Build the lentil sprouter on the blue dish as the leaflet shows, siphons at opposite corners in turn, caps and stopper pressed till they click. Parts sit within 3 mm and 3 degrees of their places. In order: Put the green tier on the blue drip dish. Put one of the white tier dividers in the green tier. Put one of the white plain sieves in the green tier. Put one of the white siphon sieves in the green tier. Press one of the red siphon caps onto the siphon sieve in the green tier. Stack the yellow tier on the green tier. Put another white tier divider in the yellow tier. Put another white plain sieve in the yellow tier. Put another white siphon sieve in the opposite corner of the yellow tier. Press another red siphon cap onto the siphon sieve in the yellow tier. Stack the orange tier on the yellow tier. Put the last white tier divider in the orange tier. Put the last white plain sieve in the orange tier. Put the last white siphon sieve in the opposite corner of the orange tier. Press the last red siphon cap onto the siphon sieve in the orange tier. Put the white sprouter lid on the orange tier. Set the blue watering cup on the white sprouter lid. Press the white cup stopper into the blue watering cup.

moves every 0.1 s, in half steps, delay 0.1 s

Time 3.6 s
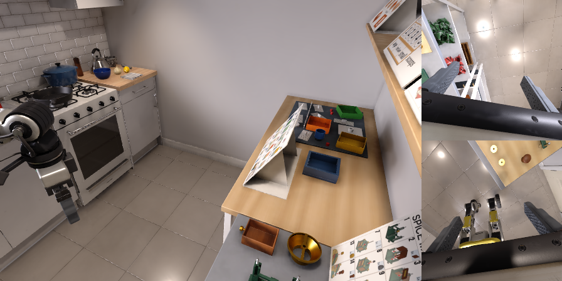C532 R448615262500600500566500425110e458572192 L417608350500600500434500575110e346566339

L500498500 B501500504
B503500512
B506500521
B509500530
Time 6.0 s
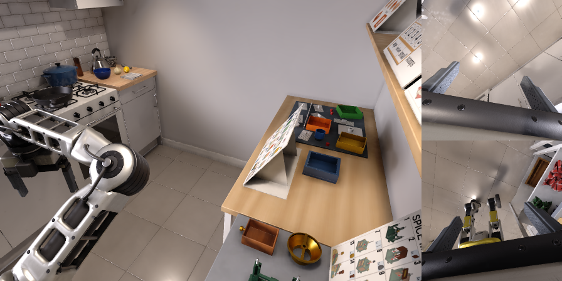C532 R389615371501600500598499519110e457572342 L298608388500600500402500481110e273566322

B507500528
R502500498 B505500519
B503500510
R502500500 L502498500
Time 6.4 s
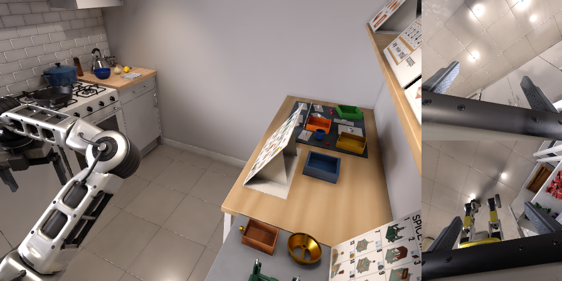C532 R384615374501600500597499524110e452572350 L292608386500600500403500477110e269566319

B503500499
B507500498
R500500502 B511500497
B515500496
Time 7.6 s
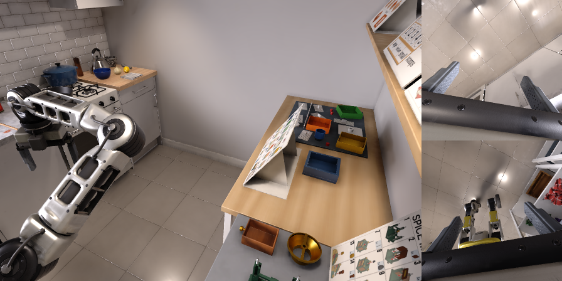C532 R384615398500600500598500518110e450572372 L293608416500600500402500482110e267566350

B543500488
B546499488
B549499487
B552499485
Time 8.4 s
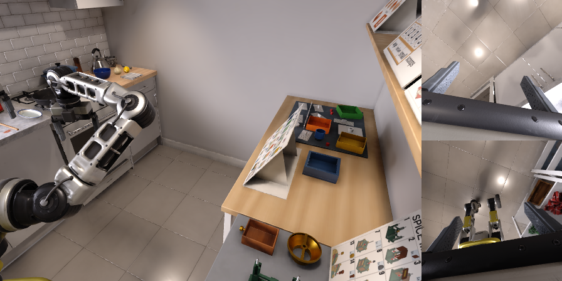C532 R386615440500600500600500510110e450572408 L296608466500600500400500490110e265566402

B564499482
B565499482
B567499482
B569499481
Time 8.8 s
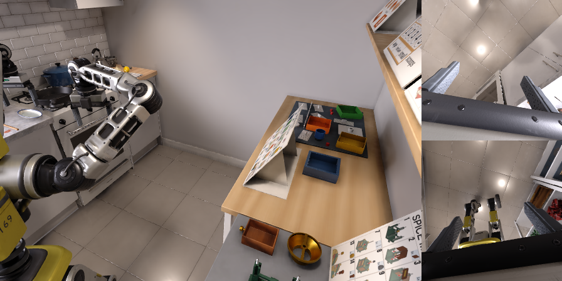C532 R389615467500600500600500504110e451572431 L301608497500600500400500496110e266566436

B570498480
B571498480
B573499480
B574499480
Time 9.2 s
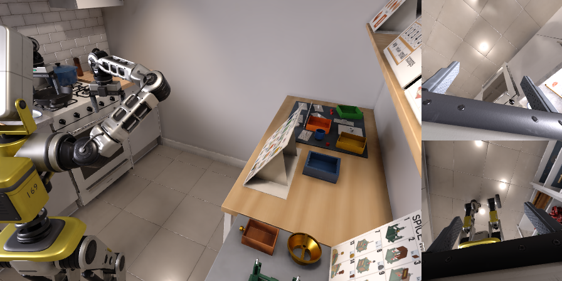C532 R396615499500600500600500497110e454572456 L310608536500600500400500503110e270566472

B574499480
L502500500 B575498479
B576498479
B576499479
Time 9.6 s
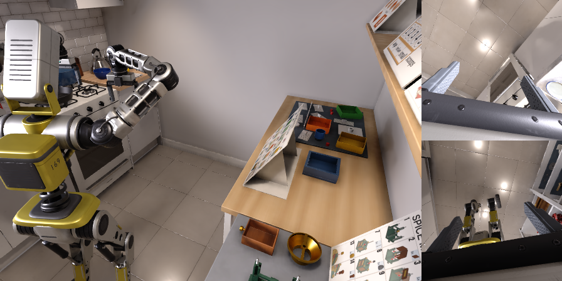C532 R402615525500600500600500492110e459572482 L319608567500600500400500508110e276566510

B575499479
B575499479
B576498479
B576498479
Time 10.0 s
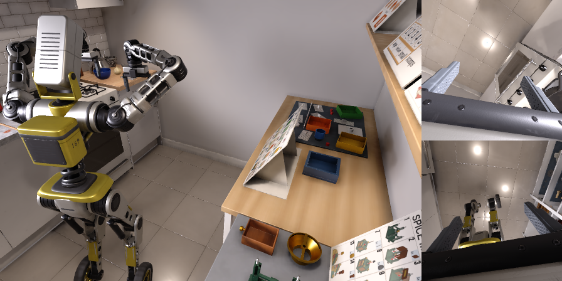C532 R411615555500600500599500485110e465572508 L331608602500600500401500515110e285566548

B575499480
B574499480
B573499480
B572498480
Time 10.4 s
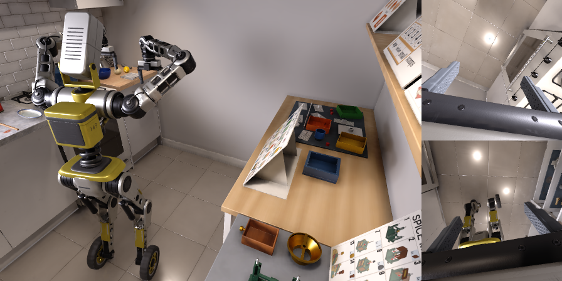C532 R422615584500600500598500479110e473572534 L344608635500600500402500521110e295566584

B570498480
B569499481
B568499482
L498500500 B566499482
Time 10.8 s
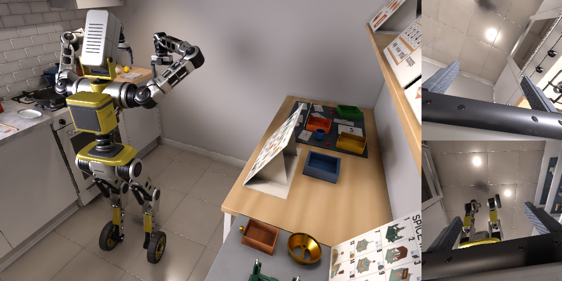C532 R434615610500600500596500474110e482572557 L360608666500600500404500526110e307566618

B564499482
B562499482
B560499483
B558499484
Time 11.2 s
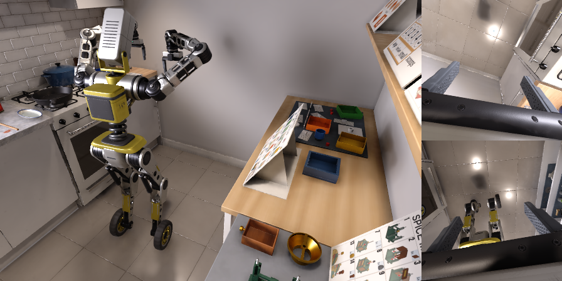C532 R448615635500600500595500468110e491572577 L377608695500600500405500532110e320566647

B556499485
B553500486
B550500486
B548499487
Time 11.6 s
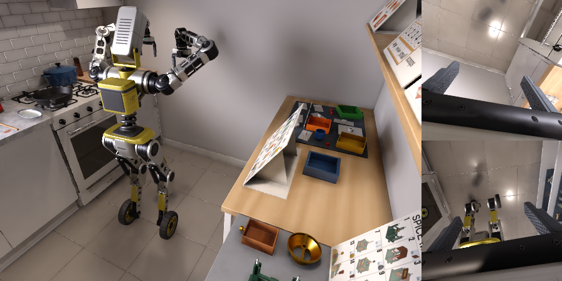C532 R458615653500600500593500464110e499572594 L390608717500600500407500536110e332566672

B545499488
B542500488
B538500489
B535500490
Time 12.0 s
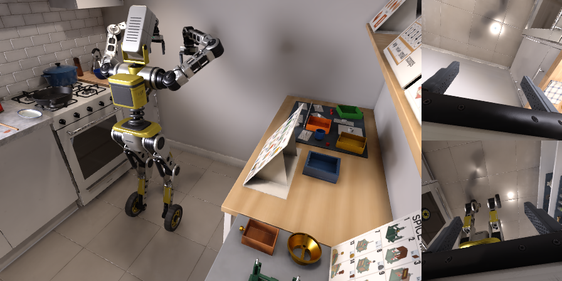C532 R468615667500600500592500461110e507572607 L401608733500600500408500539110e342566691

B532500491
B530500492
B526499493
B522499494
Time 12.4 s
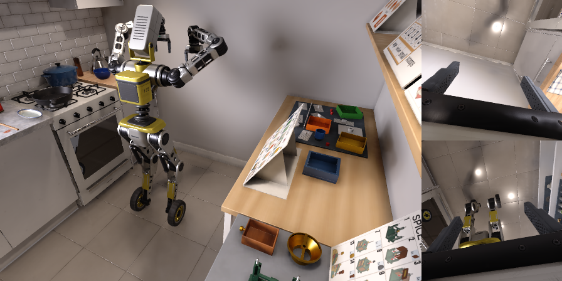C532 R474615676500600500591500459110e512572616 L409608743500600500409500541110e350566704

B519500495
B516500496
B512500497
B508500498
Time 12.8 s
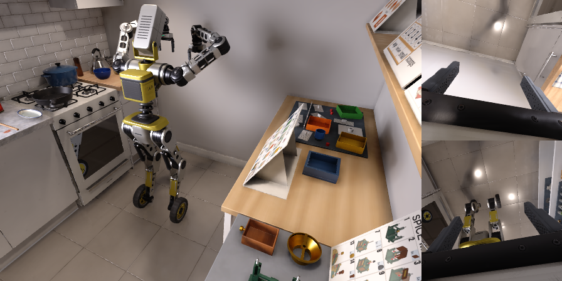C532 R478615682500600500591500457110e515572621 L414608749500600500410500543110e354566711

B504500498
hold
B502500496
B505500490
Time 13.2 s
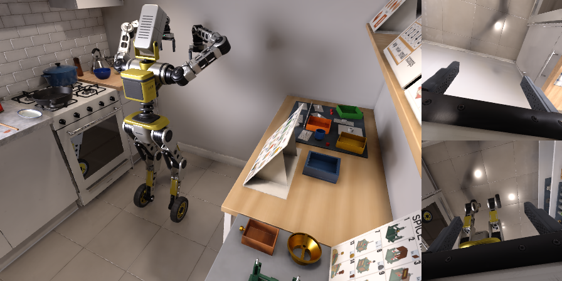C532 R478615682500600500590500457110e516572621 L415608750500600500410500543110e355566712

B509500483
B512500477
B515500471
L502500499 B517500465
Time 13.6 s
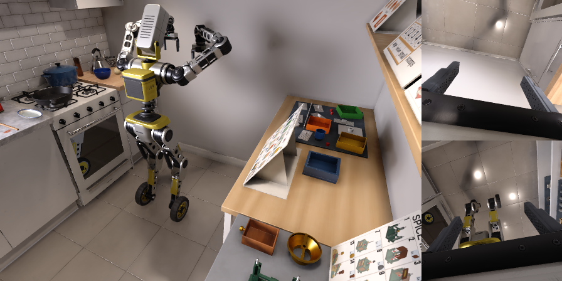C532 R486615680500600500586500450110e518572618 L428608754500600500414500550110e364566720

R502500499 B520499460
B522499455
B525499450
B527499445
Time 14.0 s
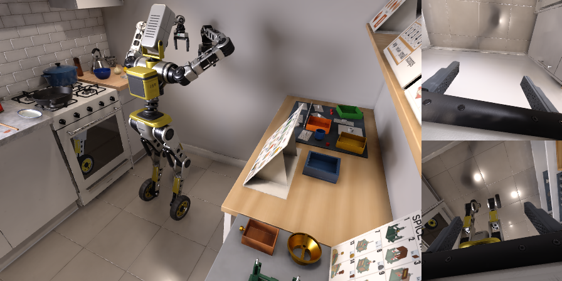C532 R499615676500600500578500438110e521572610 L452608757500600500422500562110e382566732

B529498440
L503500500 B531498436
B534498432
B535498428
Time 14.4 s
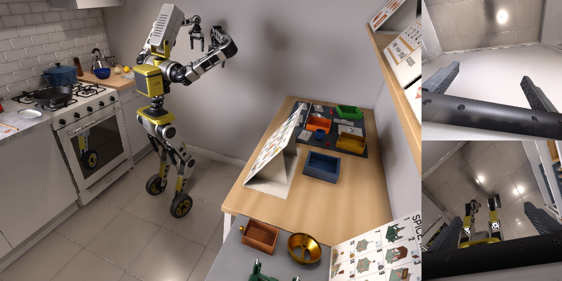C532 R513615669500600500566500425110e525572598 L482608756500600500434500575110e412566745

B537497425
L501500498 B538497423
B539497421
R501500498 B540497418
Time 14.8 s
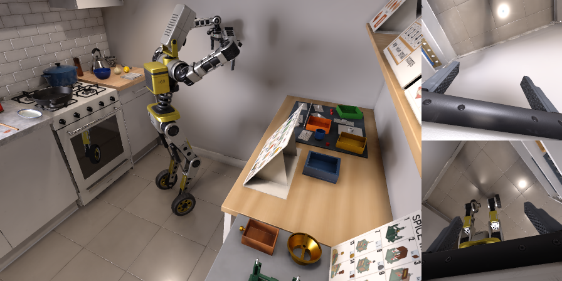C532 R531615655500600500547500412110e525572584 L521608747500600500453500588110e450566752

B541497417
B541497416
B541497416
B541497415
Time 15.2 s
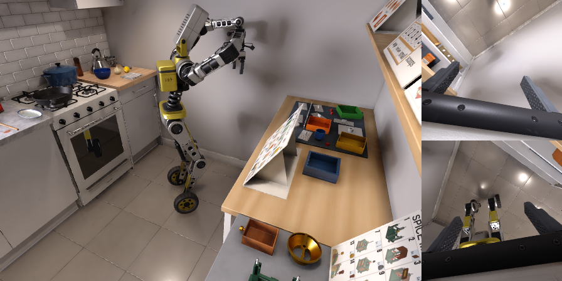C532 R547615633500600500520500402110e522572568 L564608724500600500480500598110e492566750

B541497416
B541497417
B541497418
B540497419
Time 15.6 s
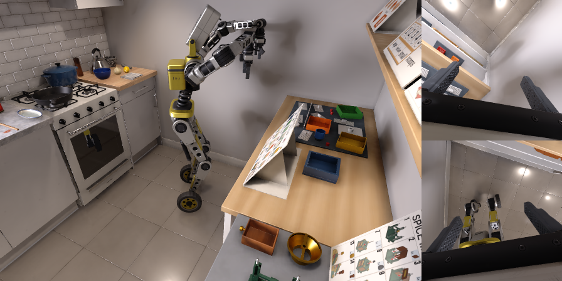C532 R555615613500600500498500400110e515572554 L591608699500600500502500600110e532566738

B538497421
B537497424
R498500500 B536497428
B534498431
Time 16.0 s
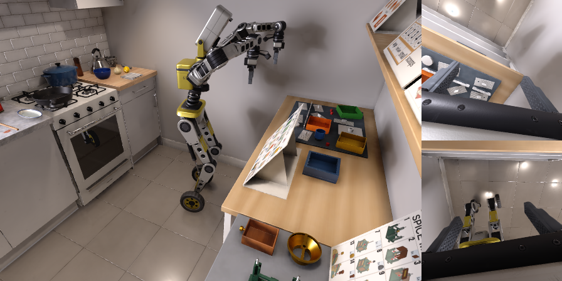C532 R558615591500600500475500403110e505572543 L613608666500600500525500597110e565566718

B532498434
B530498438
B528499443
B525499448
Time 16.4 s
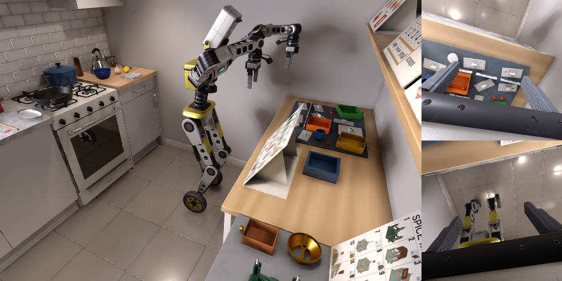C532 R556615571500600500455500411110e496572536 L626608633500600500545500589110e588566696

R501500502 L499500503 B523499453
B521499458
B518499463
L501500502 B515500469
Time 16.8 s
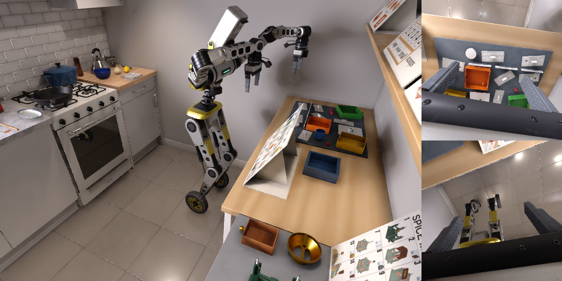C532 R554615561500600500445500416110e489572532 L630608614500600500555500584110e601566679

B512500475
B509500481
B507500487
R501500502 L500500503 B504500493
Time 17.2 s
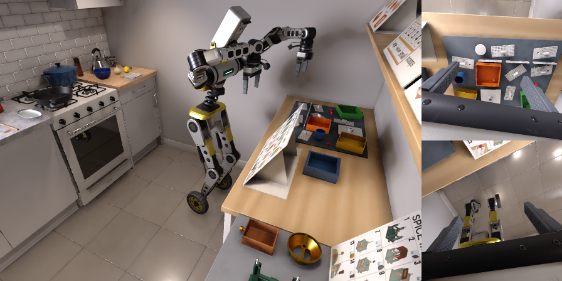C532 R552615555500600500440500420110e485572530 L631608604500600500560500580110e606566670

hold
hold
hold
hold
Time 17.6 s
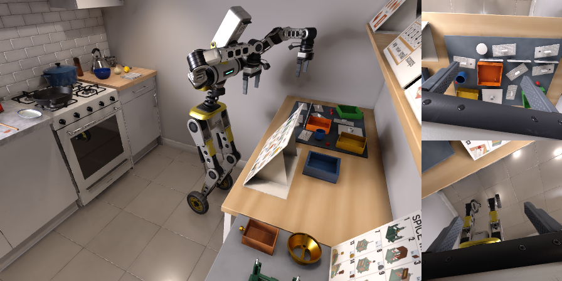C532 R552615555500600500440500420110e485572530 L632608604500600500560500580110e606566670

hold
B504500496
B517500484
B533499469
L504504492 B545498458
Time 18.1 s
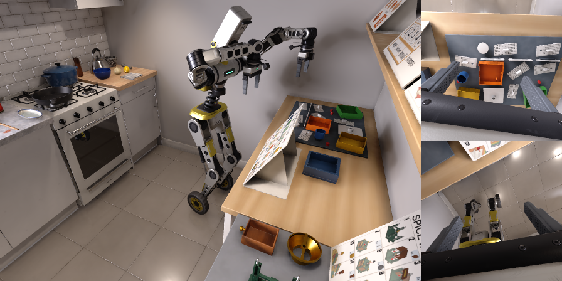C532 R552615552500600499437499422110e485572527 L633608598500600499563500578110e613566661

R502504493 B548498455
B543499459
R497498503 B531499470
B514499486
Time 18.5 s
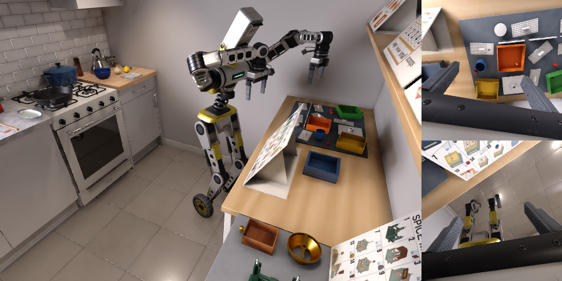C532 R555616533500600500428500431110e485572518 L642608568500600500572500569110e628566636

R499498504 L499498504 B502500491
B497500482
B498500466
B500500452
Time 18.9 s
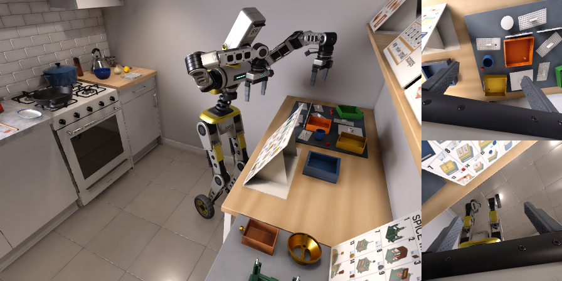C532 R550615530500600500423499436110e479572521 L638608560500600500577500564110e629566630

R498500496 L498500496 B501500441
R497500500 L498500499 B500500434
B500500430
B500500429
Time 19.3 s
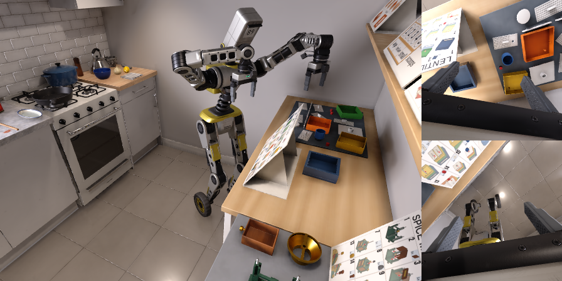C532 R533615527500600500414500449110e459572532 L625608541500600500586500551110e627566609

B500500431
L500500500 B500500437
B500500446
B500500457
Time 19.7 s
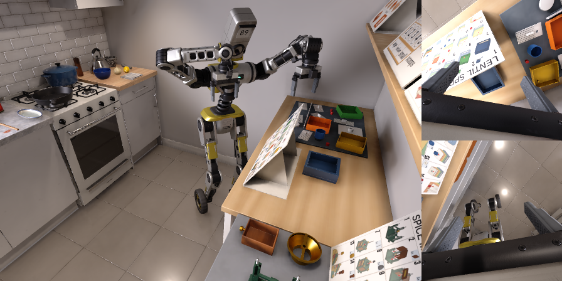C532 R512615528500600500405500468110e442573546 L605608523500600500595500532110e621566590

L502500501 B500500471
R502498501 L504500501 B500500486
R504498499
L504500501
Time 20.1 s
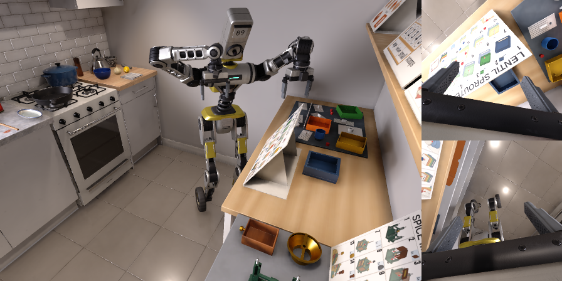C532 R505615529500600500403500475110e438572551 L598608517500600500597500525110e619566585

hold
hold
hold
E512501
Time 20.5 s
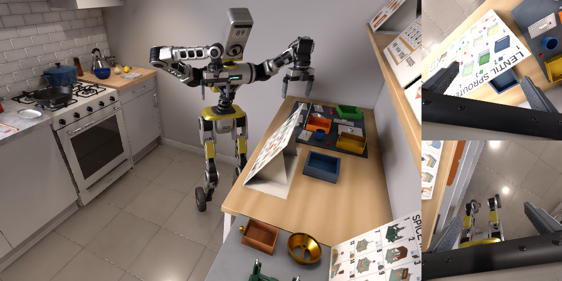C532 R506615529500600500403500475110e438572551 L598608517500600500597500525110e620566585

E537504
E571507
E602510
E621512
